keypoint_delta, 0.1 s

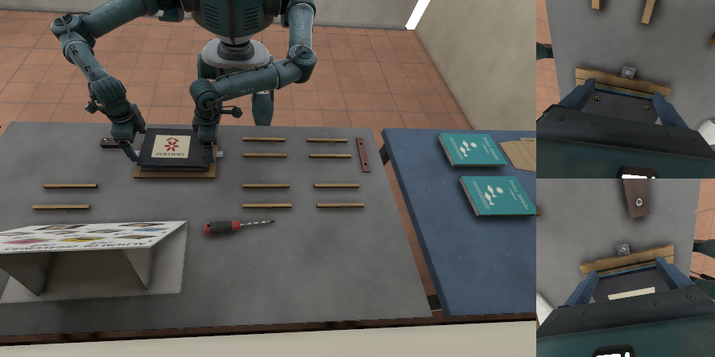R -364 667 514, -1 100 1, -4 -1 100, 100. L -134 672 523, -1 100 -1, 4 -1 -100, 100. Base. Camera 1583, 6 85 52, 100 -7 0

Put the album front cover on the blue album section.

R504503500505499504504500495 L497502501496500506496499497 B500500500
